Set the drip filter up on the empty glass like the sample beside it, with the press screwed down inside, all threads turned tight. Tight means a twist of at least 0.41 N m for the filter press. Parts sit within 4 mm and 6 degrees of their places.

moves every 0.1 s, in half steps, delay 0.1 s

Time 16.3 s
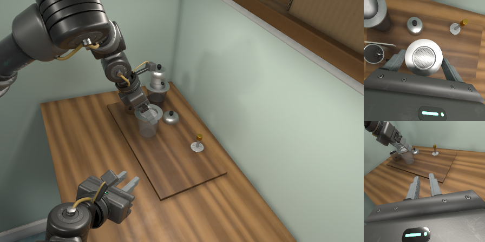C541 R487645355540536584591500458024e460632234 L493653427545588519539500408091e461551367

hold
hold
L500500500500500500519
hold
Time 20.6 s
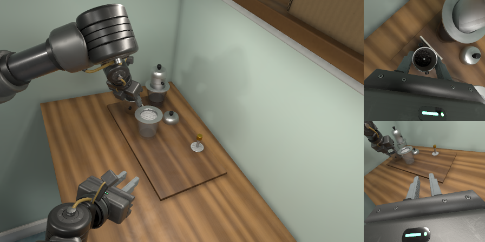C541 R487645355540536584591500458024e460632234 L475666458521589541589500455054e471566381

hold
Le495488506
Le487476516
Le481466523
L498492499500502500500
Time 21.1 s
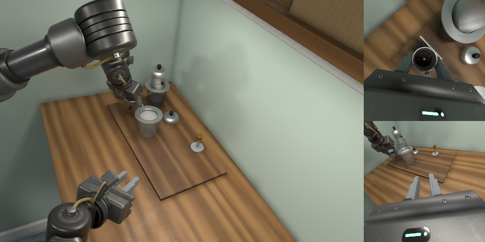C541 R487645355540536584591500458024e460632234 L475666458521589541589500455054e470564382

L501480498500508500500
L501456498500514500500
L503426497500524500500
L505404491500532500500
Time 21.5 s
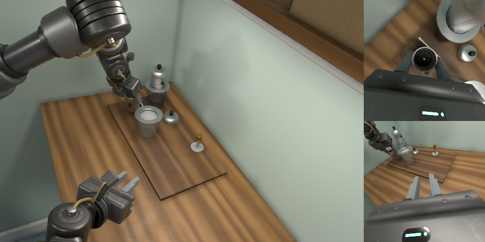C541 R487645355540536584591500458024e460632234 L476660457523589539586500449055e467558384

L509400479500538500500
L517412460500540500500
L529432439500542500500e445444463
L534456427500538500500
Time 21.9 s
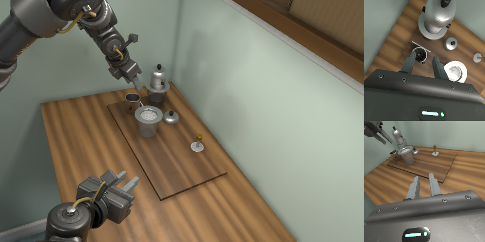C541 R487645355540536584591500458024e460632234 L477644454531589534573500432043e455544381

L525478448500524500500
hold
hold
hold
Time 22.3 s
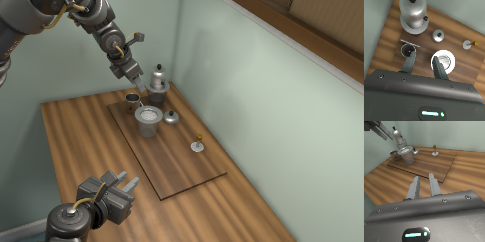C541 R487645355540536584591500458024e460632234 L482638444536589528560501420043e450539375

L495506503500496500537
L489512507500490500500
L479524516500478500500
L471536526500470500500
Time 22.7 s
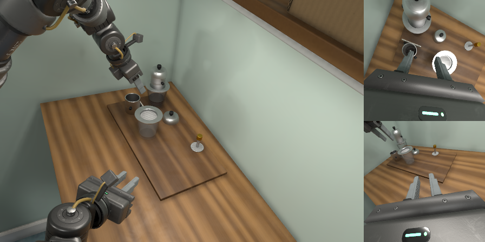C541 R487645355540536584591500458024e460632234 L481640445535589529563501422061e451540375

L466546532500464500500
L468550533500460500500
L474550528500460500500
L482548522500464500500
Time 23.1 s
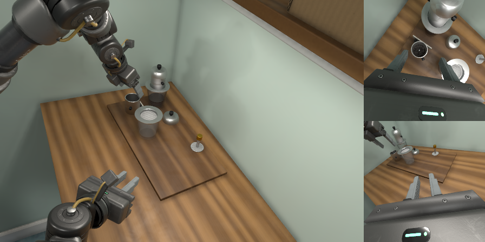C541 R487645355540536584591500458024e460632234 L475648451527589537580500440080e457546377

L493538515500474500500e529536506
L497528510500482500500
hold
L499504502
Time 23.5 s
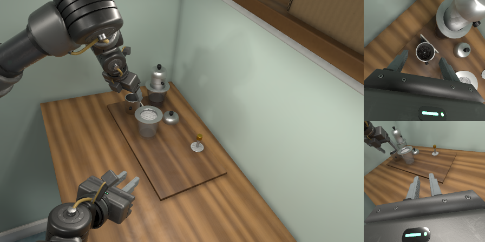C541 R487645355540536584591500458024e460632234 L473656454521589541589500454080e464553378

hold
L500500500500500500500
L500500500
L502504501
L505514504
L509528508
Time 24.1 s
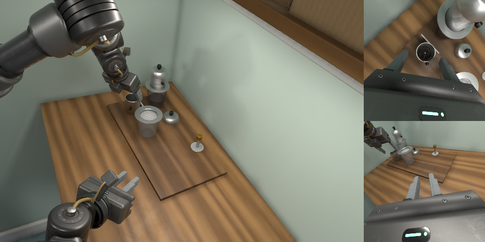C541 R487645355540536584591500458024e460632234 L473656454521589541589500455080e464554378

L511540514
L512542517
L510536516
L505522509
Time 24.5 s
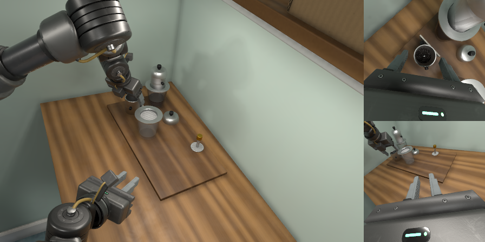C541 R487645355540536584591500458024e460632234 L475661456520589541589500455080e468560381

L502510504
hold
hold
L499498502500498500463
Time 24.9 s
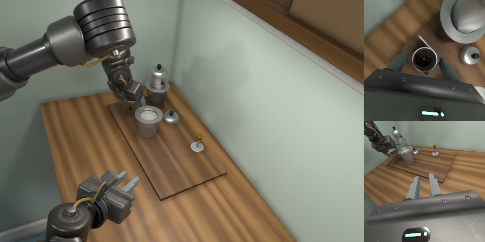C541 R487645355540536584591500458024e460632234 L476666457521589541589500455080e470563383

hold
L500498500
hold
hold
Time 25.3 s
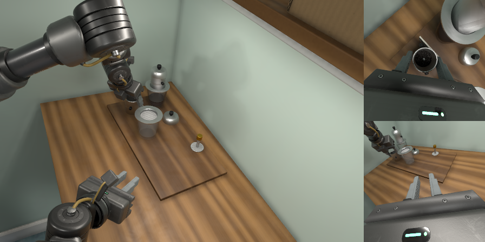C541 R487645355540536584591500458024e460632234 L476665458520589541590500456055e470563383

hold
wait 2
L500486500500506500500
L501468498500512500500
L501436498500522500500e459438506
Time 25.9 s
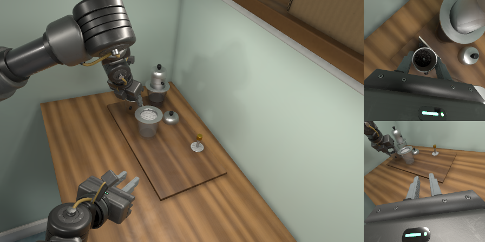C541 R487645355540536584591500458024e460632234 L476664458521589540589500453054e470562382

L502412494500530500500e442420504
L508400484500536500500e433414497
L514404470500540500500
L525422448500542500500
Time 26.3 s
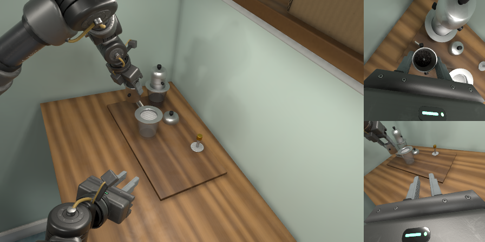C541 R487645355540536584591500458024e460632234 L477648456529589535577500437054e460549383

L531446427500540500500
L541468405500540500500
L546482393498540499500e478488435
L549492385500540500500e479494434
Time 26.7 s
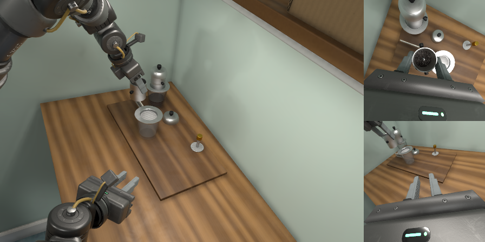C541 R487645355540536584591500458024e460632234 L484638441537589527558501418054e452540374

L548496384500540500500
L548500384500540500500
L547506386498540499500
L545520387498542499500
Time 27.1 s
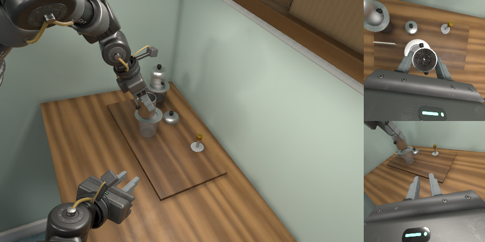C541 R487645355540536584591500458024e460632234 L493637419543589516534501406054e448540360

L544532392497542500500e507522459
L541550396499542502500e513524475
L539560405500540500500e521528484
L533564418498536499500
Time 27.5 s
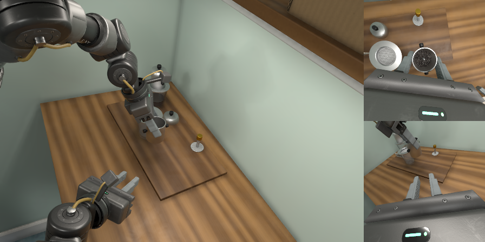C541 R487645355540536584591500458024e460632234 L501645398545589503507500400054e449544352

L526564431498532499500
L518558450500528500500
L511554468500524500500
L505550484500520500500
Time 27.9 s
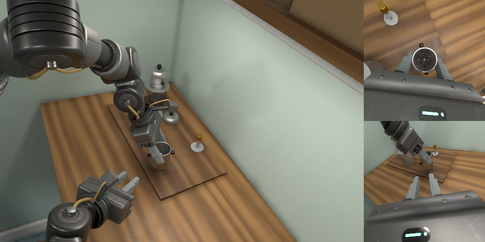C541 R487645355540536584591500458024e460632234 L506657386545589494485500401054e455552349

L501548496498516499500
L500534500
L499522502500504500500
L498508499
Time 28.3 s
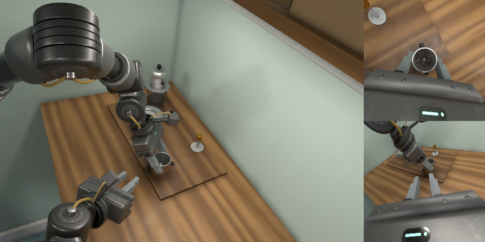C541 R487645355540536584591500458024e460632234 L507665384544589489476500403054e461558352

hold
hold
hold
L500502500500500500526
hold
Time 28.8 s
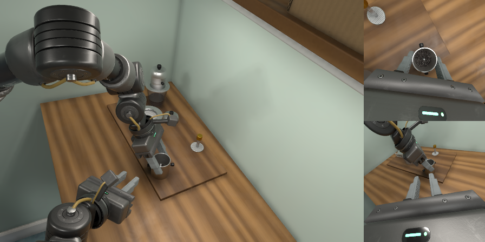C541 R487645355540536584591500458024e460632234 L507665384544589489476500403054e462558352

hold
hold
hold
hold
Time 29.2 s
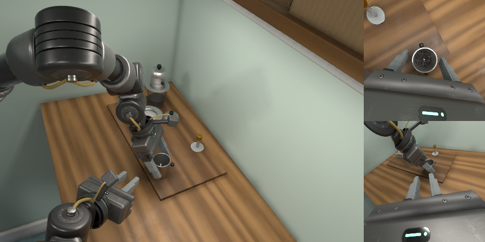C541 R487645355540536584591500458024e460632234 L507666384544589489476500403080e462559352

L497496500
L494486501e489482507
L491470505500498500460e481470508
L498444519500494500500e472458508
L510428539500488497500
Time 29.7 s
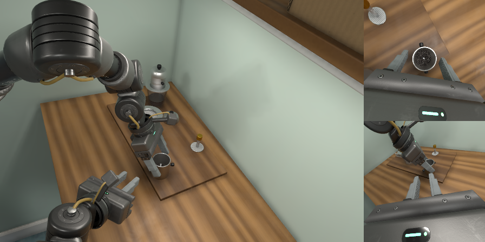C541 R487645355540536584591500458024e460632234 L506664384544589489476500403080e460556353

L539434560498478496500
L566456580499468494500
L586474591499464494500
L590484592501464493500e527520543
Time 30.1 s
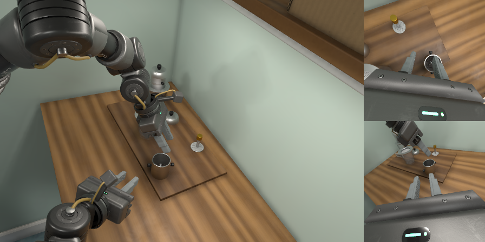C541 R486645355540536584591500458024e460632234 L512651395547588495490500401040e457550357

L584498587501462493500e534532538
L574514573501464493500e542552518
L550528546499472494500e540556499
L529532521501482496500e528544492
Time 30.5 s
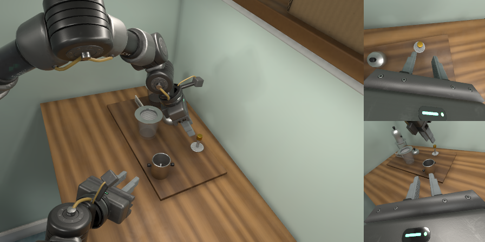C541 R487645355540536584591500458024e460632234 L528651411551586507514500401040e464556364

L512522504
hold
hold
hold
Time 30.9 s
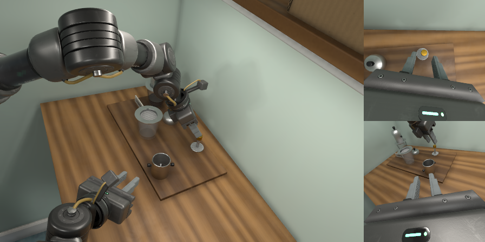C541 R487645355540536584591500458024e460632234 L532655414551585511522500402040e467562363

L500502500
hold
hold
L502506501
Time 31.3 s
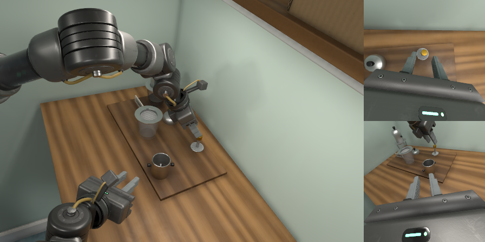C541 R487645355540536584591500458024e460632234 L532655414551585511522500402040e467562363

L509514502500498500500
L516526503
L520534504
L519530505
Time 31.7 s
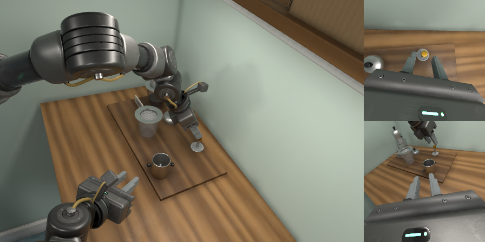C541 R487645355540536584591500458024e460632234 L534658415551585512522500403040e469564363

L512524504e513528500
L506510502
L501504498
hold
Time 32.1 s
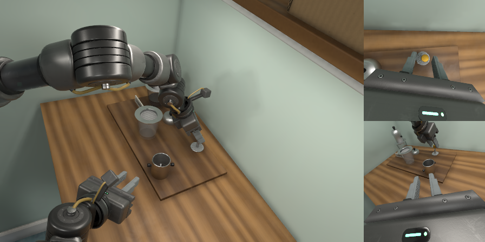C541 R487645355540536584591500458024e460632234 L536663415551585512522500403040e471570364

L500498500500500500468
hold
L500500500
hold
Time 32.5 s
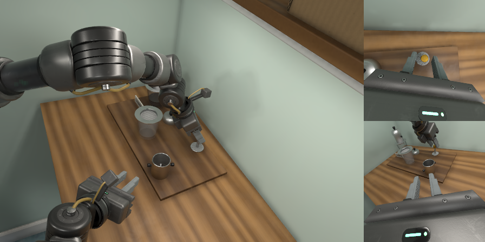C541 R487645355540536584591500458024e460632234 L536662415551585512522500403032e471570364

hold
hold
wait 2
L500488500500502500500
L498472499500506500500
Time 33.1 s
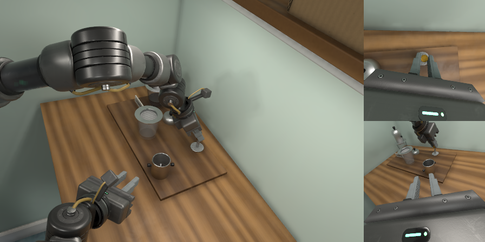C541 R487645355540536584591500458024e460632234 L537662415551585512522500403017e471570364

L495446496500512500500
L489428491500518500500
L471418476500524500500
L448422463500528500500
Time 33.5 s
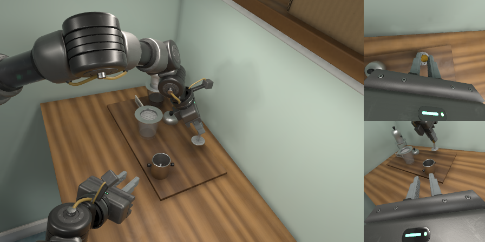C541 R487645355540536584591500458024e460632234 L536654415552585508516500401017e469564365

L428440449500528500500
L417460443500528500500e452444474
L412480436499526502500
L410494437499526502500
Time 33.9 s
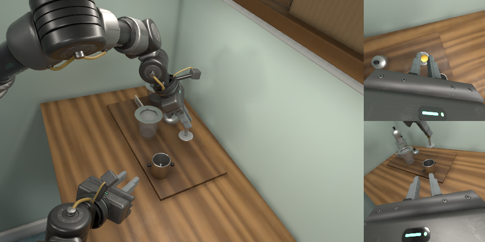C541 R487645355540536584591500458024e460632234 L524642406553585499498501400017e460553360

L414506441499524502500
L423512445500522500500
L442512458499518502500
L460510473499512502500
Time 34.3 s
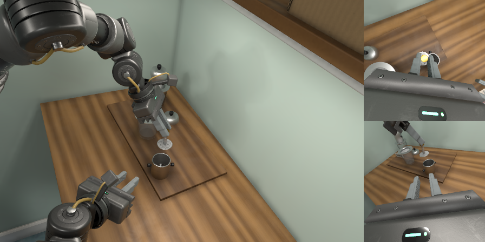C541 R487645355540536584591500458024e460632234 L506642394552585490480501402017e453547355

L482506488
hold
hold
hold
L497500500
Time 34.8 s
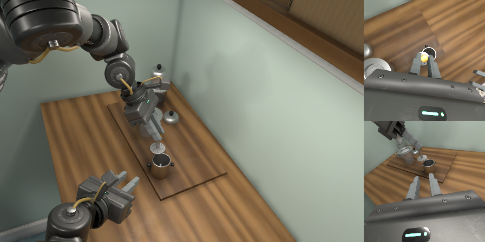C541 R487645355540536584591500458024e460632234 L503643391551585487477500403017e452546354

hold
hold
L507504488
L515508476e500508482
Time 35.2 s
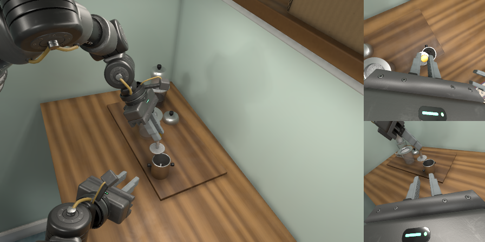C541 R487645355540536584591500458024e460632234 L502643391551585487477500403017e452546354

L518512465e495504481
L517510467e490496487
L511506478e492496494
L505502491
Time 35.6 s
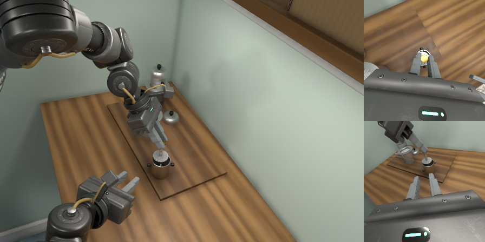C541 R487645355540536584591500458024e460632234 L506645385551585487477500403017e452547351

hold
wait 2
L500502500
L500506500
L500512500
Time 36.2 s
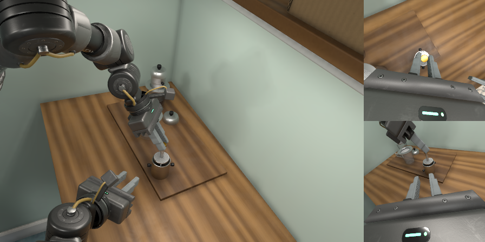C541 R487645355540536584591500458024e460632234 L506645385551585488477500403017e451547351

L500514500
L500514500
L500512500
L500512500
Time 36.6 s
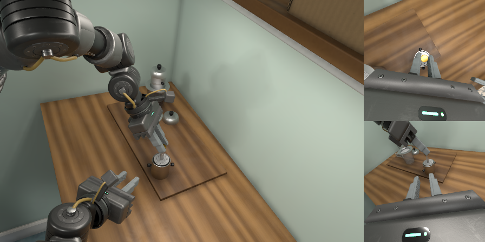C541 R487645355540536584591500458024e460632234 L506648385551585488477500403017e453548351

L500512500
L500512500
L498512499
L498512499
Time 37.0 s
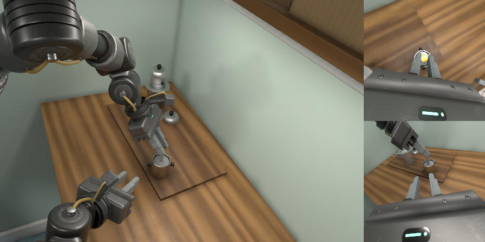C541 R487645355540536584591500458024e460632234 L506650385551585487477500403017e454550351

L500512500
L500512500
L500512500
L500514500
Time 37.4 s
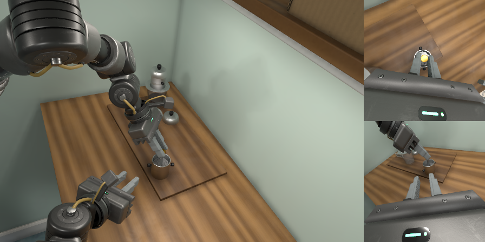C541 R487645355540536584591500458024e460632234 L506652385551585487477500403017e456551351

L500514500
L500512500
L500512500
L500512500
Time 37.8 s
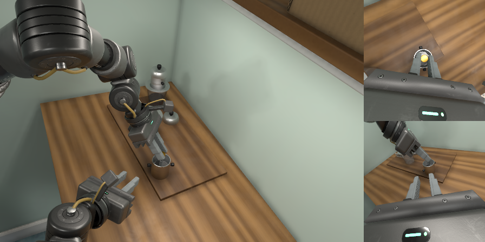C541 R487645355540536584591500458024e460632234 L506655385551585487477500403017e457553351

L498512499
L500512500
hold
hold
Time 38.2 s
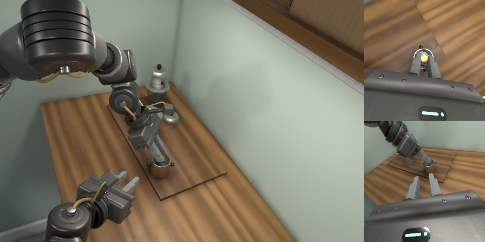C541 R487645355540536584591500458024e460632234 L506657385551585487477500403017e459555351

L500500500
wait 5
L500500500500500500523
hold
hold
hold
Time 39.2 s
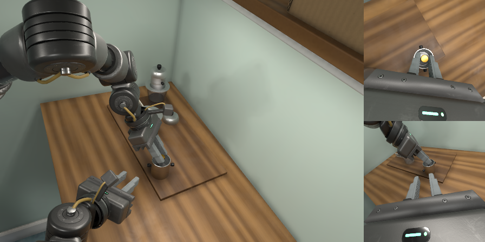C541 R487645355540536584591500458024e460632234 L506658385551585488477500403028e459555352

hold
hold
R502500501 L497496500
R508502506500496500500 L492484501
R514504511500494500500 L487474503
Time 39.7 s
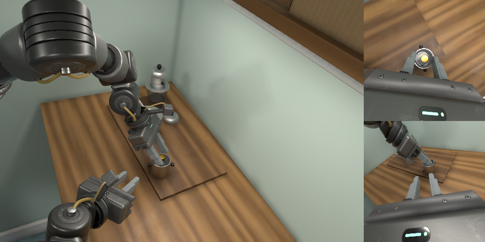C541 R487645355539536584591500458024e460632234 L506657385551585488477500403040e459555352

R511504509500494500500 L490480502e483472515
Le486470527
R505502504500498500500 L499496502500500503488e485468531
R522510521500490500500 L493480502502500510500e474468510
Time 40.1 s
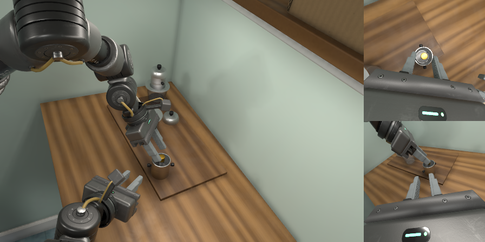C541 R489645357537536586592500461024e460632235 L505654385551585487477500403040e456550354

R544518538500478500500 L486464504505498519500e465468487
R558522550500472500500 L490470502508496532500
R559522548500472500500 L500490500508494538500
R547518538500478500500 L510506498510494542500
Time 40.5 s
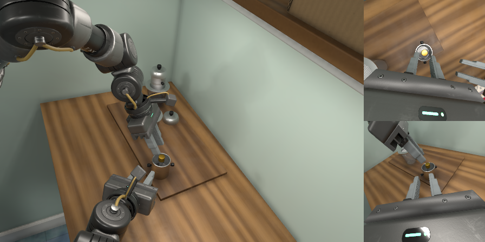C541 R497649364524536590597500474024e461632241 L503649385538592491478500402028e451545353

R534512525500486500500 L511510499509494543500e521530486
R516504513 L510508498508494540500
R505500504500498500500 L505506497508494538500
L504504498506496528500
